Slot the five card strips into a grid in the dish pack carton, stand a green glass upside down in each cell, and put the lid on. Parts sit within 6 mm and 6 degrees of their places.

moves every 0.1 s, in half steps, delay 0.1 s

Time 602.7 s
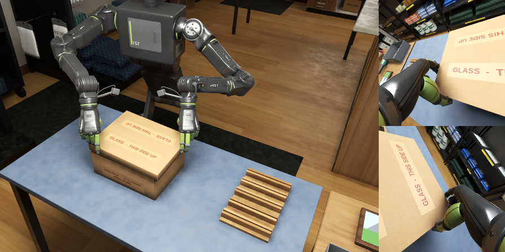C537 R425706495504599509515509401054t511499624i515591625m506544565r490541559l479541553e378648584 L501708503490599506486493599081t513500624i522401625m506408625r490459559l479460554e566677573

R500512511t506503501m500500502r500501501l500500501 L490516510t501499501
R501508520500502500500i501500500m500499503r500500502l501499502 L491510519t501497501i503504501
R501506523t505502500m500499504r500499503l501499503 L492506520499502501500t501496501i502506501m500501500
R503508520497500497500r500499503 L492508517497502500500t502491501i502509502m500504500r500500498l500500498
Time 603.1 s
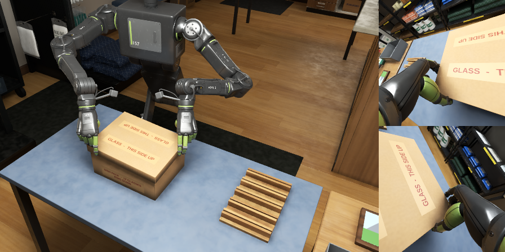C537 R423708497504599511515510402055t511498624i515592625m506544568r490541560l479540555e377649585 L500711504490599507486492599081t513501625i522401625m507408625r490459562l479460556e564679573

R503512517494500497500t505501500m500500503r500499503l500499502 L492514514494502500500t502484501i502512502m500507500r500500497
R503518514491502497500l500499502 L493516510492502500500t502482500i502513501m500507499l501499498
R505520510491502497500i500501500m500500502 L495520509490502499500t502485500i502510501m500504499r500499497l501499498
R506522508493500499500m500500502r500500501 L496522507493502499500t502491500i502508501m500499500l500499498
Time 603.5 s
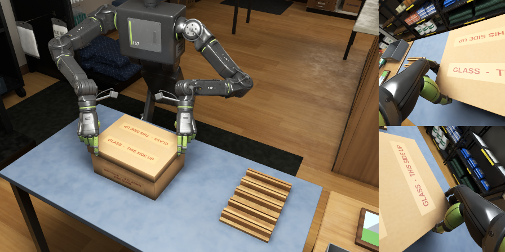C537 R423712498506600505515504401056t511497623i515592625m506544571r490540563l479539557e374652587 L499714505490600501485497599073t513497625i522402625m506416625r490458559l479459554e565681575

R507524507t505502501l500500501 L497524506496502499500t502496501i502507502m500496501r499499497l500500498
R506526506r500500501 L497526503t501499500i502506501m500495500l500499498
R506522503 L496524502t501500500i502505501m500495500r499500500l500499500
R506516503t505502501 L497518503t501500500i502504501r500500502l500500501
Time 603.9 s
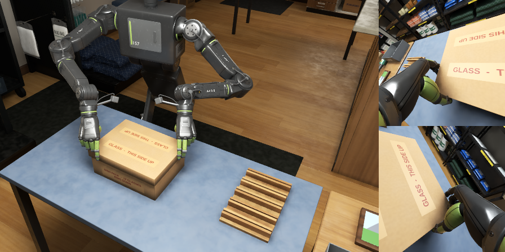C537 R423717498506600504515503401057t510497624i515593625m506544572r490540564l478539558e375655587 L500720505491600500485499599078t513499624i522402625m507411625r490458556l478458551e565682577

R506508506 L497510503i502502501r500501503l501501503
Lt502499500m500498500r500501503l501502503
Rr500500501 Lr500501503l501501503
Rm500500501 L497506506500502500500t502497500i502504500m499500500
